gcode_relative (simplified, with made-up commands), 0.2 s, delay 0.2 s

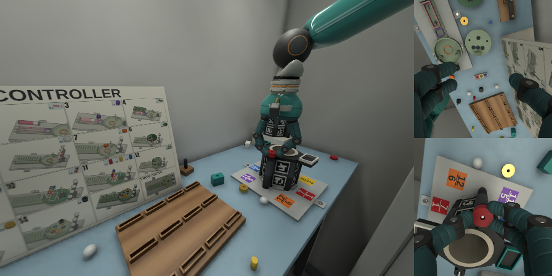R 283 -432 130, 1 1 -100, 98 21 1, 15, tips 0 -19 144, 12 13 146, -12 13 146. L 478 165 293, 0 0 -100, 87 -50 0, 62, tips 0 40 145, 12 -39 146, -12 -39 146. Base. Head -46 20. Camera 173 -67 290, 65 -67 -34, -72 -70 0

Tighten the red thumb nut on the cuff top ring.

T1 G91 G1 X0.9 Y0.4 Z-0.8 A0.3 B0.2 C-24.0 S0.3
T2 G91 G1 X0.0 Y0.0 Z0.0 A0.0 B0.0 C0.0 S62.6
